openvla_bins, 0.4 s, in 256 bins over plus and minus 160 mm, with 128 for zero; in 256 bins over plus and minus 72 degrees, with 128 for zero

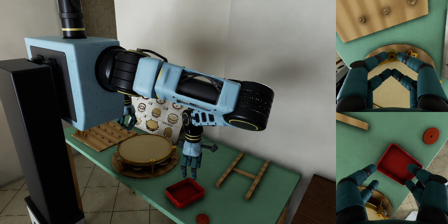R 92 223 868, 0 93 38, -33 36 -87, 56, tips 19 -36 131, 19 36 131, -19 35 131, -19 -36 131. L -217 82 1208, 0 93 38, 85 -20 49, 14, tips 19 15 130, 19 -15 132, -19 -7 128, -19 4 127. Base. Camera 651, 0 -92 -38

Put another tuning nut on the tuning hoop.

128 128 128 128 128 128 127 128 128 128 128 128 128 128 128 128 128 128 128 204 130 121 128 128 128 0 128 128 128 128 128 128 128 128 128 128 128 128 128 128 128
